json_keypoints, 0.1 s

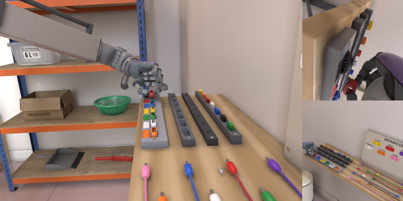R 589 408 42, 21 -90 -38, 97 22 0, 0, tips 18 37 103, 19 60 105, 6 33 77, -8 30 69, -18 30 62. Base. Camera 740 -242 212, -22 94 -28, 98 21 -5
{"arm": {"points": [563.9, 516.4, 86.9, 578.9, 405.9, 41.7, 598.4, 410.3, 41.7], "thumb": [18.0, 36.6, 103.3], "index": [19.0, 59.6, 104.7], "middle": [6.3, 32.7, 76.9], "ring": [-8.0, 30.0, 69.4], "little": [-17.6, 30.5, 62.0]}, "base": [0.0, 0.0, 0.000]}

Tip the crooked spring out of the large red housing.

{"arm": {"points": [564.1, 516.2, 78.9, 578.9, 405.5, 33.8, 598.9, 410.1, 33.7], "thumb": [18.4, 39.2, 101.8], "index": [19.3, 56.4, 102.9], "middle": [6.7, 32.9, 76.5], "ring": [-8.1, 30.1, 68.7], "little": [-16.5, 30.7, 62.2]}, "base": [0.1, 0.0, 0.000]}
